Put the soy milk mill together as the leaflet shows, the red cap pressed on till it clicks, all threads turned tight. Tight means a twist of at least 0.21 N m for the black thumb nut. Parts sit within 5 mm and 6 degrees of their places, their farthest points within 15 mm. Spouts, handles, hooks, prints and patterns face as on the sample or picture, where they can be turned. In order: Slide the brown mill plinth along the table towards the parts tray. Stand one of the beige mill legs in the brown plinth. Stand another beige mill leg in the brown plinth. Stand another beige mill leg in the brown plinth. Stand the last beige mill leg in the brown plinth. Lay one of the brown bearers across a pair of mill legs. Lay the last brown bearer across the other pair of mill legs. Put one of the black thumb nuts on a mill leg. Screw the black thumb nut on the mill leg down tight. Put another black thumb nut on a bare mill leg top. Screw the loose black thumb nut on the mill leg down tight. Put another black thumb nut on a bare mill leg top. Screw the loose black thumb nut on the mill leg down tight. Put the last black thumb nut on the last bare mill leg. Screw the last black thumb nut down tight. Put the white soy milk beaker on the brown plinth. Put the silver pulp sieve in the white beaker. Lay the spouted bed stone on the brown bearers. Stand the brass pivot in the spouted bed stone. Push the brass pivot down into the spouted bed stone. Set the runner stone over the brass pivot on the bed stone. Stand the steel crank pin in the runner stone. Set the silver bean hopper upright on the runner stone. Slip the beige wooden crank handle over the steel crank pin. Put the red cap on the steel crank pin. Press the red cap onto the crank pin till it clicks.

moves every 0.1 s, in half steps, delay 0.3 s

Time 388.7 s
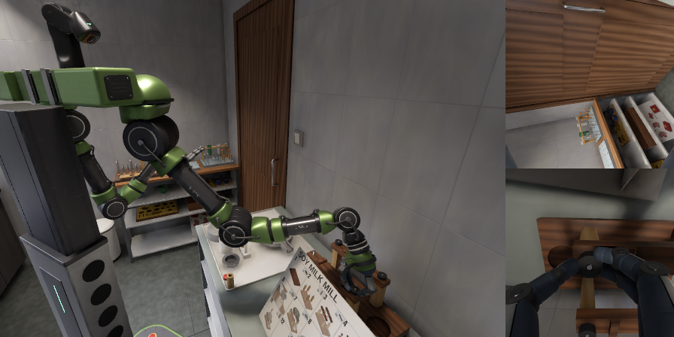C521 R582656391500600502463498593017t500480643i512512644m488517646e491607413 L428614564567533567474594480126t500603627i512398629m488398629e345629481

R496500496498626502500t500516494i500491496m500484494
R496498494498594502500t500505498i500498499m500493498
R496496494t500498501i500505502m500499500
R498496494498492502500t500496501i500507502m500501500
R498496496498446502500t500495500i500508502
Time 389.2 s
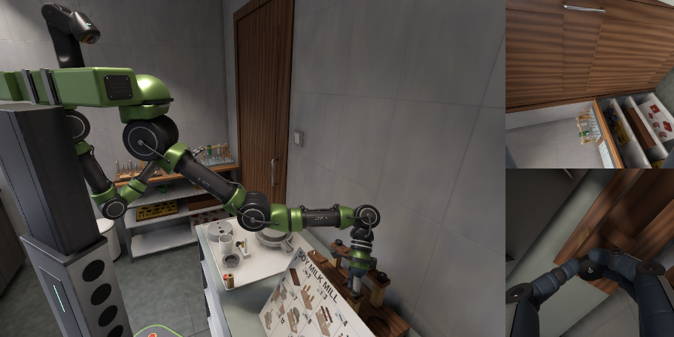C521 R582657391501600501558499582014t500482642i512506642m488520646e506591411 L428614564567533567474594480126t500603627i512398629m488398629e345629481

R498496498500416500500t500497500m500500499
R498496498500404500500t500499500
R496496498500402500500t500502500i500503501
R496498498498408500500t500503500i500501501
R496498498498434498500
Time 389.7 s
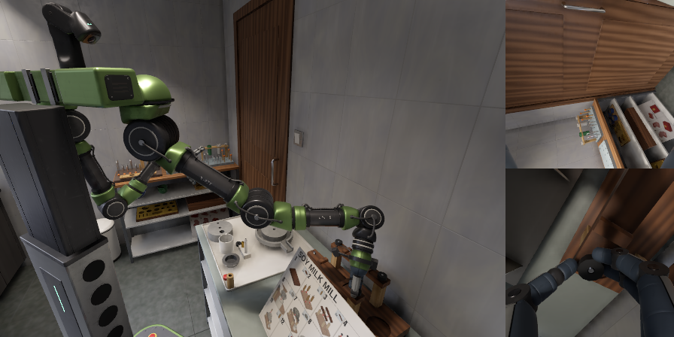C521 R583657391500600501535499594023t500477643i512513644m488521646e501598412 L428614564567533567474594480126t500603627i512398629m488398629e345629481

Ri500499500
hold
hold
Rt500501499i500498499
hold
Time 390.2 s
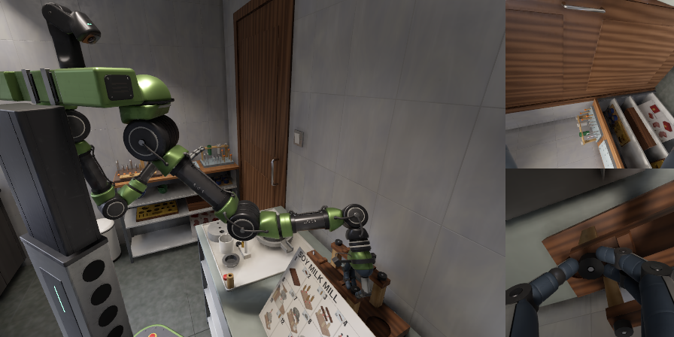C521 R582656391500600500485500599022t500479643i512515645m488522646e493606413 L428614564567533567474594480126t500603627i512398629m488398629e345629481

R500496500
R504496502t500495503i500503502m500498501
Rt500494503m500497501
R502498500
Rt500499501m500499500
Rt500514496i500490497m500491497
Rt500528488i500479491m500480492
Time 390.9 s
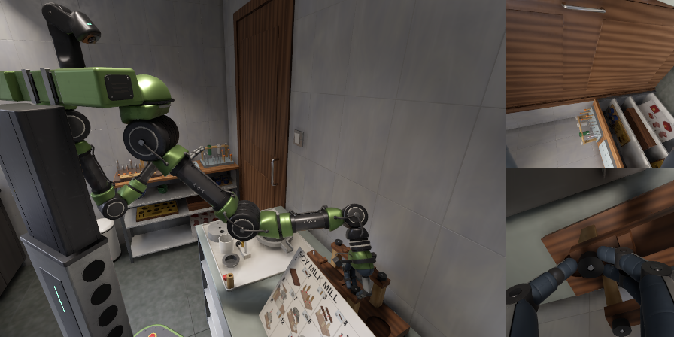C521 R583656391500600500485500599027t500475645i512517647m488520647e494605413 L428614564567533567474594480126t500603627i512398629m488398629e345629481

Rt500535481i500472486m500473487
Rt500530483
Rt500531483i500473486m500472487
R496496498500500500500t500530484i500473487
hold
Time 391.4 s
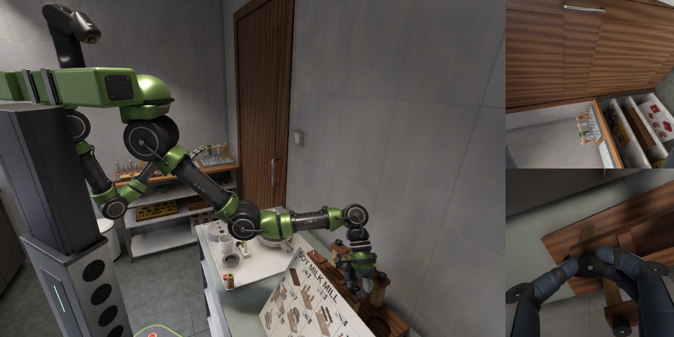C521 R583657391500600500485500599018t500481643i512514646m488518646e494605413 L428614564567533567474594480126t500603627i512398629m488398629e345629481

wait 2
R496496498500522500500
R494496498500544500500
R494498498498562500500
R494498498498562500500
R494498498498546500500i500476488m500470486
hold
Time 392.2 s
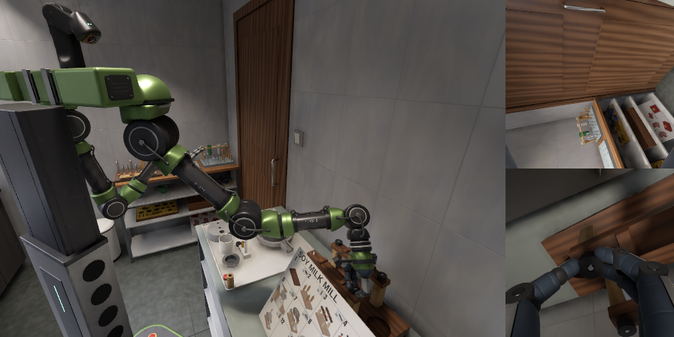C521 R583657391500600501500499600017t500482643i512513645m488519646e497602413 L428614564567533567474594480126t500603627i512398629m488398629e345629481

R496498498500510500500
hold
hold
R496496498
R494496498t500523489i500482492m500476490
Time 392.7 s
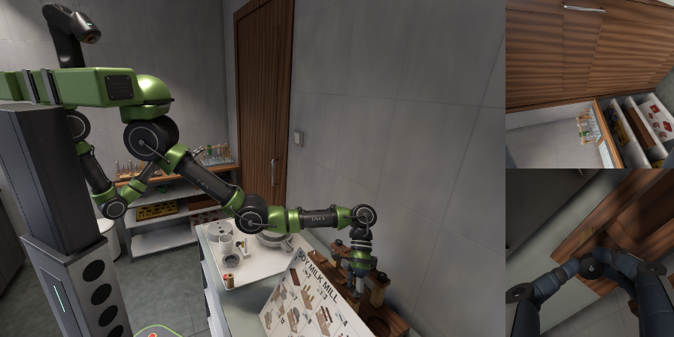C521 R583657391500600500523500597017t500482643i512512645m488519646e500599413 L428614564567533567474594480126t500603627i512398629m488398629e345629481

Rt500508497i500494498m500491498
Rt500499500i500501500m500501500
Rt500498500i500502500m500502500
Rt500497500i500503500m500502500
Rt500496500i500504500m500503500
Rt500493501i500512500m500504500
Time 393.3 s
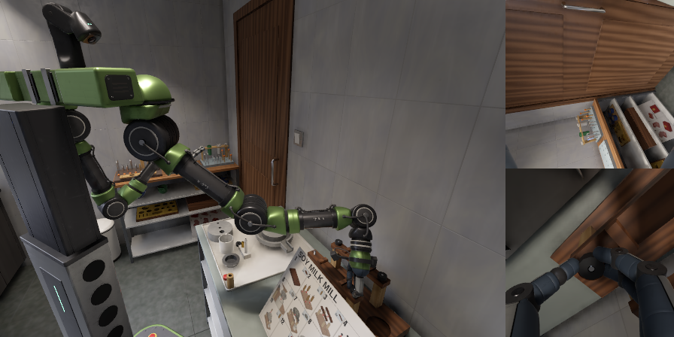C521 R582657391500600500524500597020t500480643i512513646m488522647e500599413 L428614564567533567474594480126t500603627i512398629m488398629e345629481

Rt500495501i500514500
Rt500497502
R496496500i500505501
Ri500500501
hold
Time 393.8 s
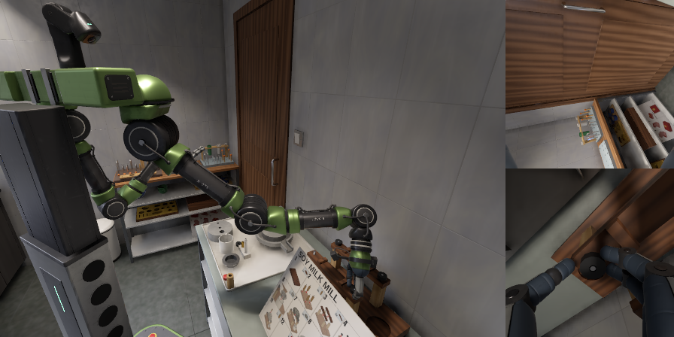C521 R582657391500600500524500597035t500473644i512525646m488526647e500599413 L428614564567533567474594480126t500603627i512398629m488398629e345629481

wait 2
R498494500 L496496498
R498484500e502484500 L496486498e502486502
R498468500e502468500 L496468500e502470502
R496450498e502452500 L498450500e504454504
R496436498e502446500 L498438500e506446506
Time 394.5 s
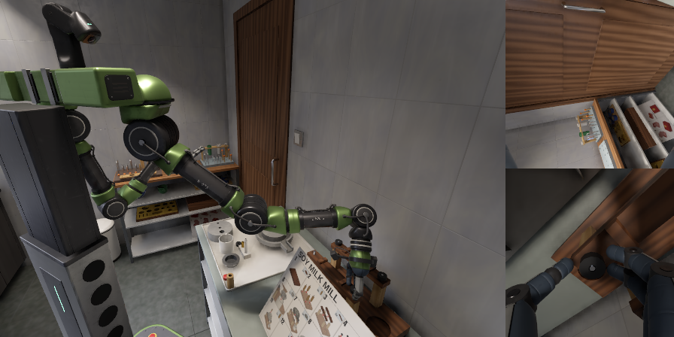C521 R582656391500600500524500597037t500473645i512527647m488527647e500599413 L428613564567533567474594480126t500603627i512398629m488398629e345629481

R496434498e502444500 L496436498e506446506
R496440498e502446500 L496442498e504446504
R496446500e502446500 L496448498e502448502
R496448500e502446500 L498450500e502448500
R498446500e502446500 L498448500e502448500
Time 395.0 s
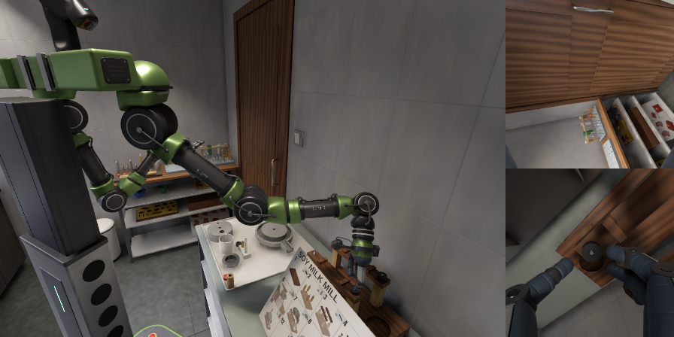C521 R582643391500600500524500597037t500473645i512527647m488527647e500589413 L428600564567533567474594480126t500603627i512398629m488398629e345618482

R498446498e502446500 L498446500e502448502
R496448498e502446500 L496448498e502448500
R496448498e502446500 L496448498e500448500
R496452500e502446500 L496454498e498448498
R498462500e504448500 L496464498e496454496
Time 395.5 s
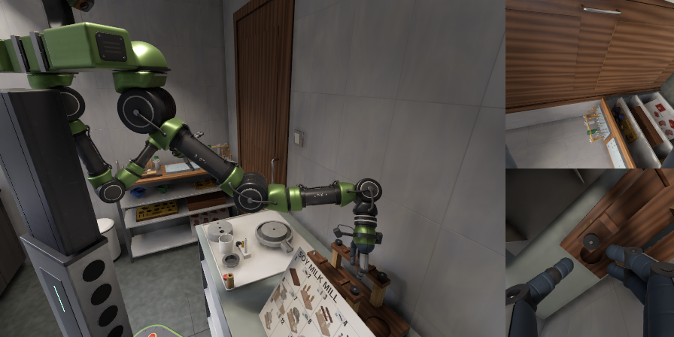C521 R582633391500600500524500597037t500473645i512527647m488527647e500578413 L428590564567533567474594480126t500603627i512398629m488398629e346607482

Re502466500 Le496470496
hold
hold
R496496498 L498496500
hold
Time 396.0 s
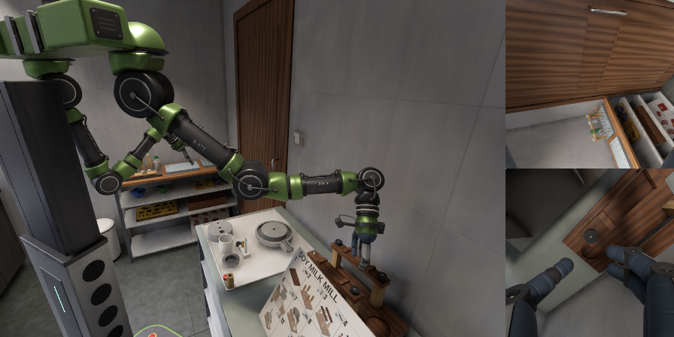C521 R582627391500600500524500597037t500473645i512527647m488527647e500569413 L428584564567533567474594480126t500603627i512398629m488398629e344599481

R496496498
R496492498
R496476498
R496458498
R496440498
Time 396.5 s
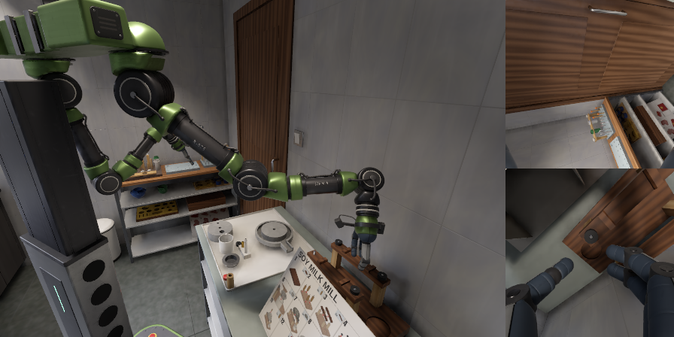C521 R582626391500600500524500597037t500473645i512527647m488527647e500569413 L428584564567533567474594480126t500603627i512398629m488398629e345599481

R498434504
R503448524502498496500
R508470552502494492500
R513490586504490488500
R514496614505488484500
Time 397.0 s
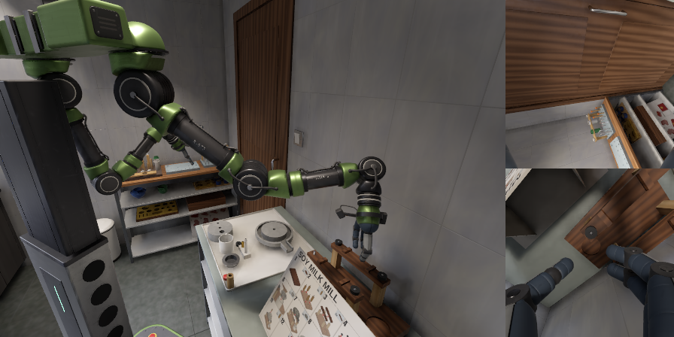C521 R583615393501600500524499597037t500473645i512527647m488527647e500569413 L428584564567533567474594480126t500603627i512398629m488398629e345599481

R513498630507486482500
R507500638509486482500
R499500638511486484500
R491502638511488484500
R481506637511490486500
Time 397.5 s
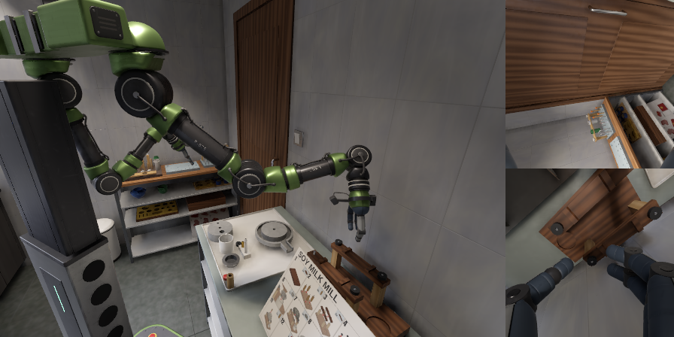C521 R586615418513599505514493599037t500473645i512527647m488527647e497572422 L428584564567533567474594480126t500603627i512398629m488398629e345599481

R473508637514492488500
R465512635514492490500
R457516632514494492500
R446524626514494494500
R438528622514496496500
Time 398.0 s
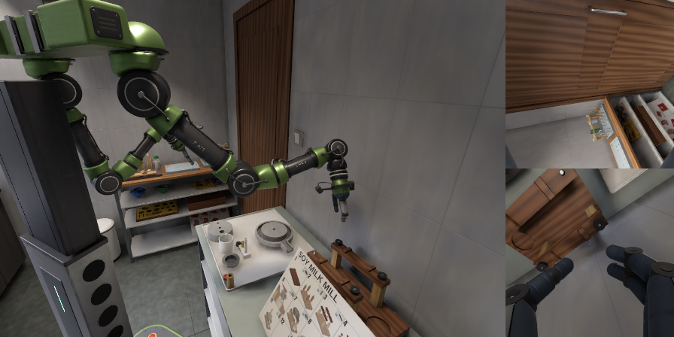C521 R583617445521597514507484598037t500473645i512527647m488527647e490577433 L428584564567533567474594480126t500603627i512398629m488398629e345599481

R430534617512498498500
R424538611512500500500
R416544603510500504500
R409550595508500506500
R403554585506502506500
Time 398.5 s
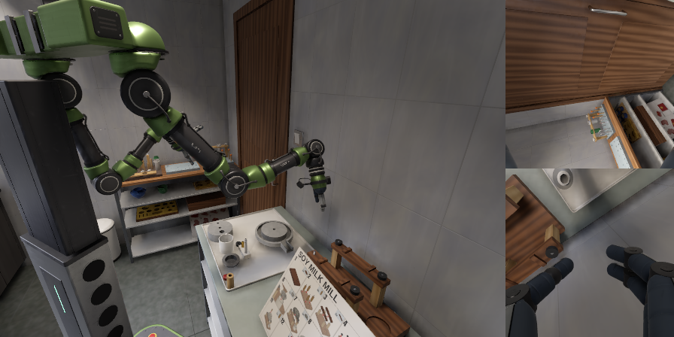C521 R569624474524594524504475597037t500473645i512527647m488527647e480582440 L428584564567533567474594480126t500603627i512398629m488398629e345599481

R399560578506504508500
R396564568504504510500
R394568560502506510500
R390572552498506512500
R387574544496506512500
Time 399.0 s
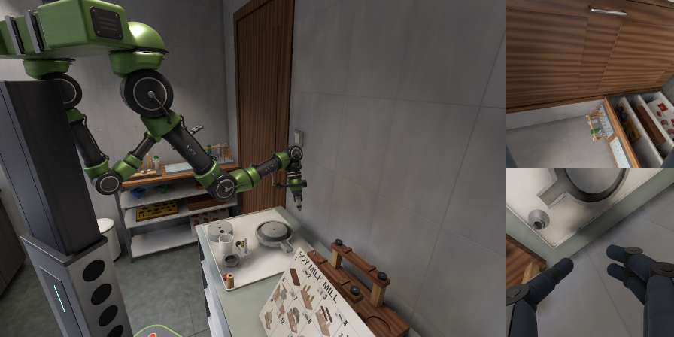C521 R548637492519594527508471595037t500473645i512527647m488527647e469588444 L428584564567533567474594480126t500603627i512398629m488398629e345599481

R387578534494506512500
R387580526492506512500
R387580518490506512500
R384580512488506512500
R384582504488506512500
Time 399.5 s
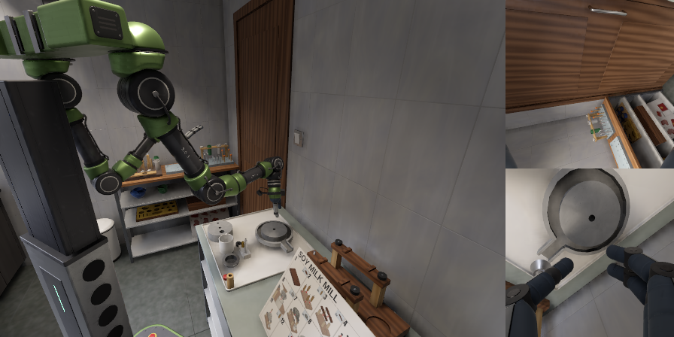C521 R524654500512597522515476596037t500473645i512527647m488527647e459592444 L428584564567533567474594480126t500603627i512398629m488398629e345599481

R386582496486506512500
R388582490484506513500
R389580484482506511500
R397576480482506509500
R409566479482506507500
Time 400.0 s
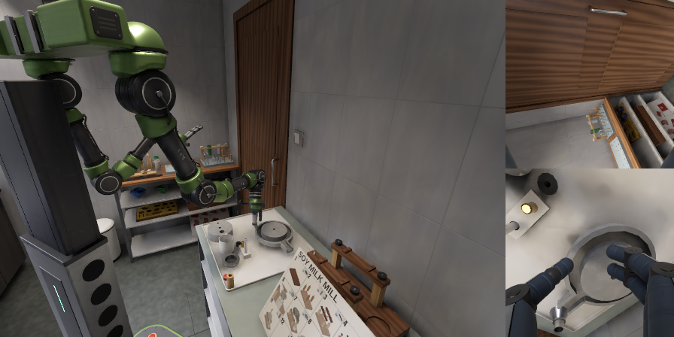C521 R502670501505599513520486597037t500473645i512527647m488527647e451594444 L428584564567533567474594480126t500603627i512398629m488398629e345599481

R431550480486504506500
R451532486490502504500
R474516491
hold
hold
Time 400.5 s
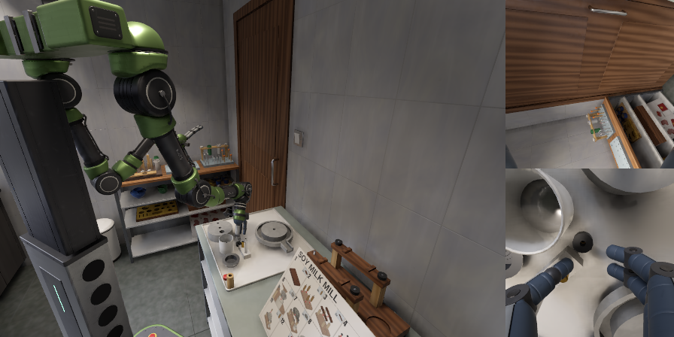C521 R484684497501600501524499597037t500473645i512527647m488527647e447595445 L428584564567533567474594480126t500603627i512398629m488398629e345599481

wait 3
R500498498
hold
hold
R500502498
R500510498
R500518498
R500528498
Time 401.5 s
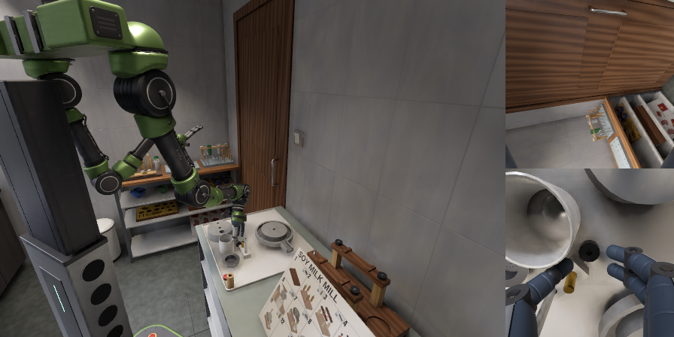C521 R483685496500600500524499597037t500473645i512527647m488527647e446595445 L428584564567533567474594480126t500603627i512398629m488398629e345599481

R500534498500500500500
R500534498
R498528498
hold
hold
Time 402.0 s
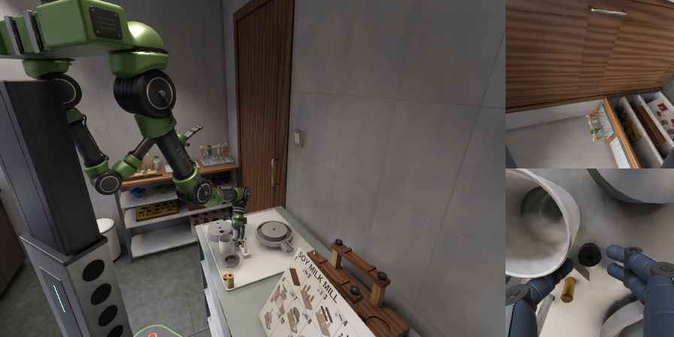C521 R483690496500600500524500597037t500473645i512527647m488527647e448594448 L428584564567533567474594480126t500603627i512398629m488398629e345599481

hold
Ri500495500m500495500
hold
Ri500494500m500495500
Ri500494500m500495500
Ri500495500m500495500
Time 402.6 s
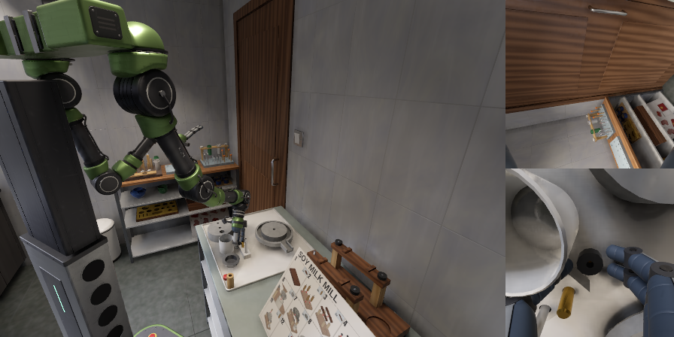C521 R483693496500600500524500597034t500472646i512524647m488524647e449593449 L428584564567533567474594480126t500603627i512398629m488398629e345599481

Rt500505499i500497499m500497499
Rt500516495i500490496m500490496
Rt500530487i500480491m500480491
R500500500t500536481i500474488m500474488
Rt500532483
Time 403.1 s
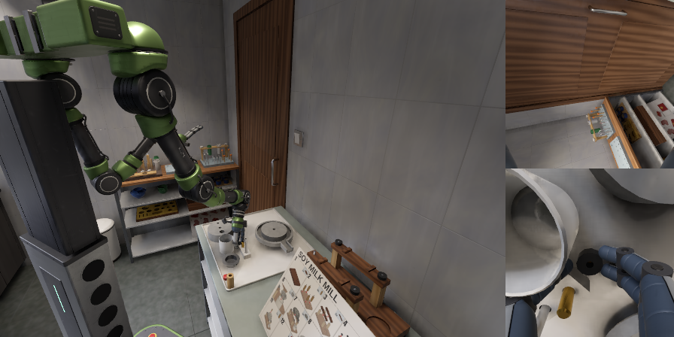C521 R483693496500600500524500597028t500473645i512518646m488518646e449593449 L428584564567533567474594480126t500603627i512398629m488398629e345599481

Ri500475488m500473487
Rt500529485
hold
hold
R500492498
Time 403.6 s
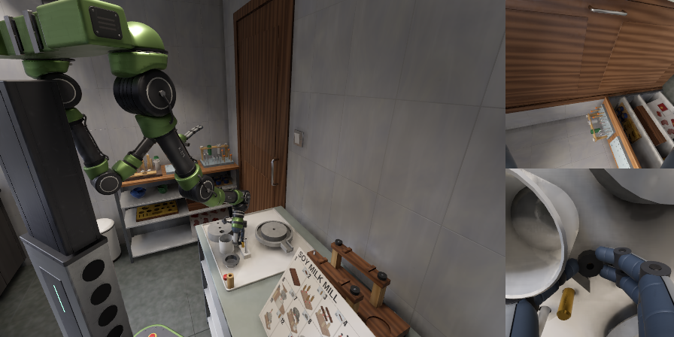C521 R483693496500600500524500597018t500480643i512514645m488517645e449593449 L428584564567533567474594480126t500603627i512398629m488398629e345599481

R500486498
R502474500500498500500
R508464502504496502500
R524446507512488506500
R540428513520482509500t500525489i500479490m500476489
R557410516526474511500t500520493i500483493m500480492
R567398516528468509500
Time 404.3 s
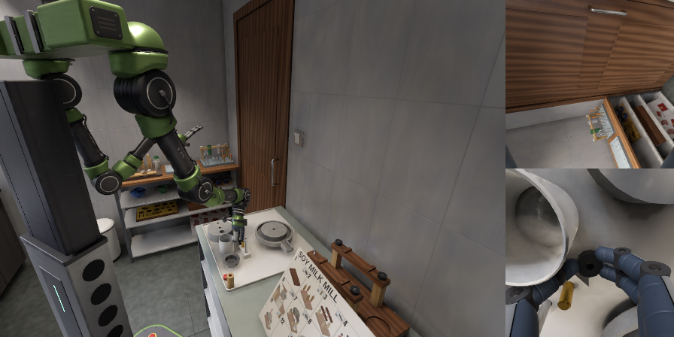C521 R484689497500600501523499597018t500480643i512514645m488517645e448594446 L428584564567533567474594480126t500603627i512398629m488398629e345599481

R574394509528464507500t500522491i500482492m500479491
R578392503528462505500t500526488i500479490m500477489
R580396495526460503500t500529486i500477489m500474488
R580400487526460499500t500531484i500476488m500473487
R581406477522458495500t500526488i500479490m500477489
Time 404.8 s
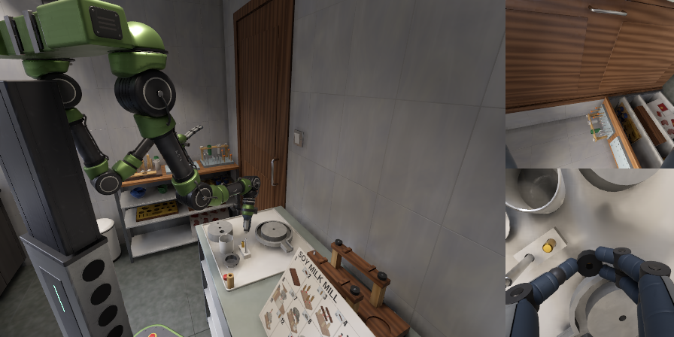C521 R499667500489597521500479598019t500479644i512514645m488516645e449596440 L428584564567533567474594480126t500603627i512398629m488398629e345599481

R583412467520456493500t500520492i500484493m500481492
R585424457516456491500
R584434449514456490500
R584446439510456488500
R584456433506454486500
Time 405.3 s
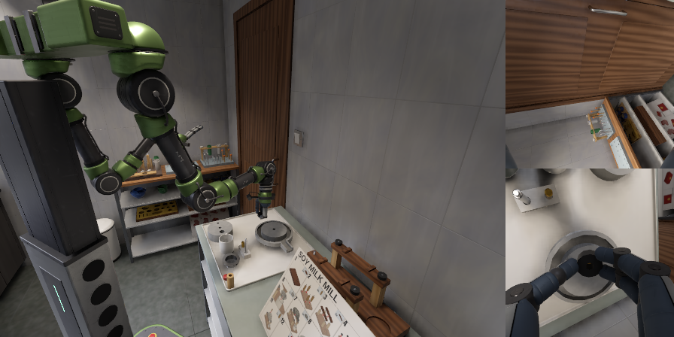C521 R515649497483593532473464589019t500480643i512514645m488516645e455595438 L428584564567533567474594480126t500603627i512398629m488398629e345599481

R581468423501454484500
R581478415497454482500t500523491i500482492m500479491
R579490407493456480500t500526488i500479490m500476489
R578498399491458478500t500529486i500477489m500474487
R574506393487460478500t500530484i500476488m500473486
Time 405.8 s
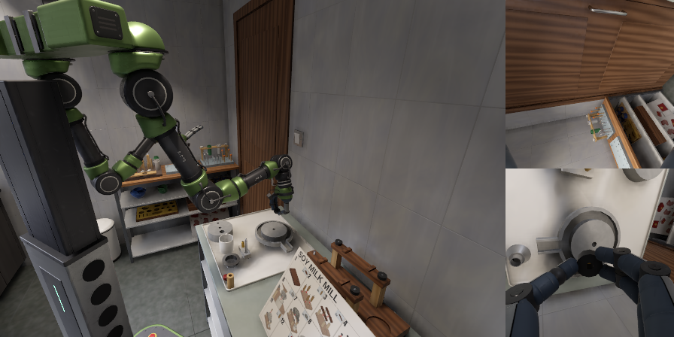C521 R535638481481593530439464571019t500479644i512514645m488516645e461594434 L428584564567533567474594480126t500603627i512398629m488398629e345599481

R572510387483460479500
R566514386479462479500t500530485
R562518384477464479500
R554518390477470481500
R545516400477474485500
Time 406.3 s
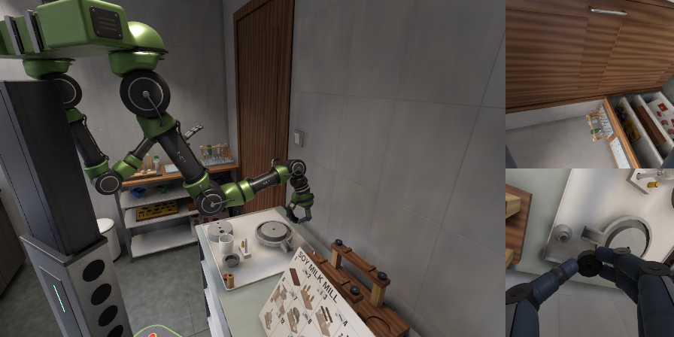C521 R551640461486597518418479553018t500480643i512514645m488516645e464594429 L428584564567533567474594480126t500603627i512398629m488398629e345599481

R533510423482480489500
R520506445486486490500
R511502470t500525490i500480491m500476489
Rt500520493i500483493m500480491
hold
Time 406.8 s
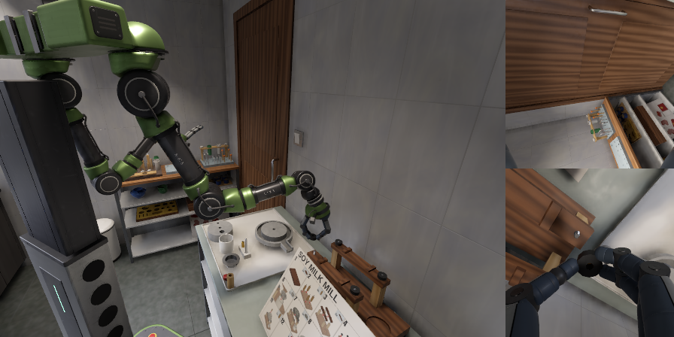C521 R562643438496600500407496536018t500480643i512514645m488516645e464594425 L428584564567533567474594480126t500603627i512398629m488398629e345599481

Rt500521492i500484493
hold
hold
hold
R496498498
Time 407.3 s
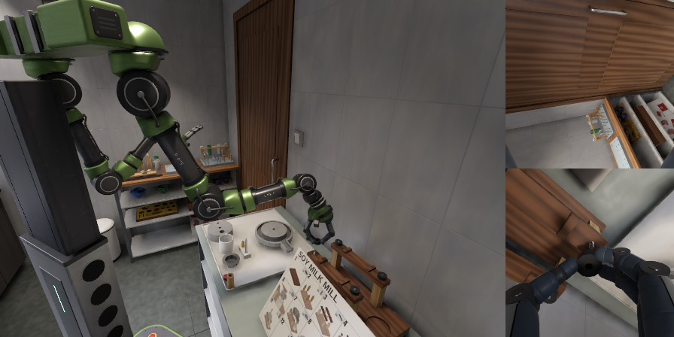C521 R563644436497600499406498535019t500479644i512514645m488516645e464594424 L428584564567533567474594480126t500603627i512398629m488398629e345599481

R494498500
hold
R496496500
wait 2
R496512496502500502500
R494526496
R492536496
R494536498500500502500
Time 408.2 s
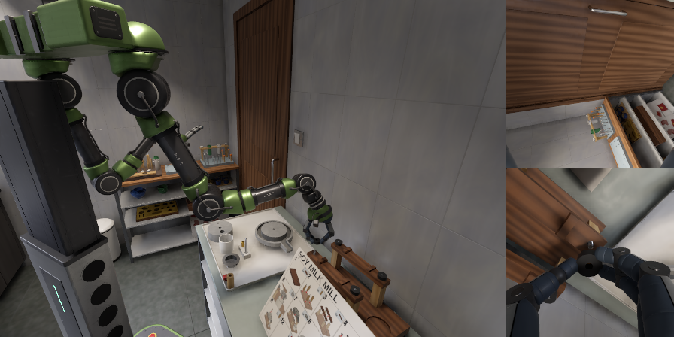C521 R563644437497600499406498535019t500479644i512514645m488516645e463594424 L428584564567533567474594480126t500603627i512398629m488398629e345599481

R494530498
R496522498
R496518498
R496516498
R496516500
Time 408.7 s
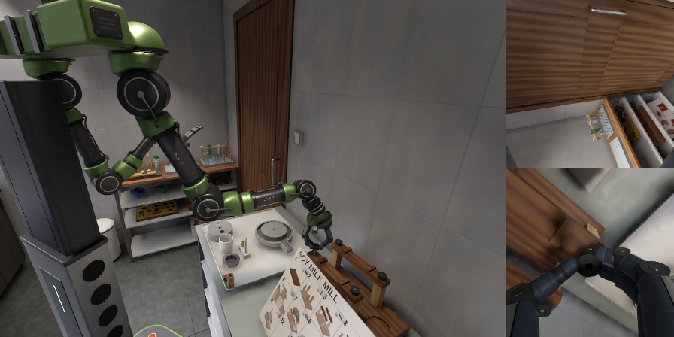C521 R562651436496600499406496535019t500479644i512514645m488516645e463594424 L428584564567533567474594480126t500603627i512398629m488398629e345599481

R496516500
R498512500
hold
hold
Rt500525489i500481492m500478490
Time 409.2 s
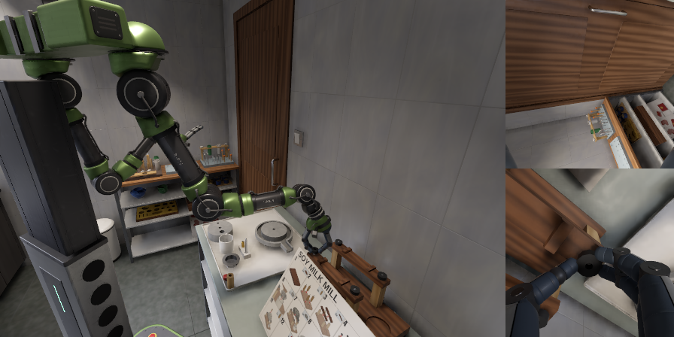C521 R562655436495600499406496535019t500479644i512514645m488516645e463594424 L428584564567533567474594480126t500603627i512398629m488398629e345599481

Rt500524489i500482492
R496498498502502498500t500520492i500485494m500482492
R494498498502514494500m500481492
R492496496500530492500t500517494i500487495m500483493
R492498498500562494500t500514495i500490496m500486494
R494498498500590496500t500513496m500486495
R496498498500610498500t500512496i500491497m500487495
